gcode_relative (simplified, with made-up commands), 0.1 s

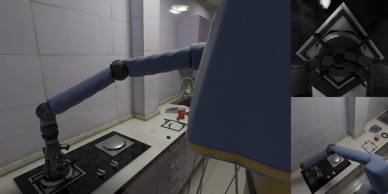R 843 215 31, 0 -1 -100, -54 84 -1, 28, tips 0 -27 159, 15 23 160, -15 24 160. Base. Camera 72 656 637, 43 -87 -25, -90 -44 -1

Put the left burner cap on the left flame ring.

G91 G1 X0.2 Y-0.1 Z8.8 A0.0 B0.0 C0.0 S35.3
M100 (thumb) 0.0 -5.5 -0.5
M100 (index) 0.0 4.9 0.1
M100 (middle) 0.0 3.9 0.1
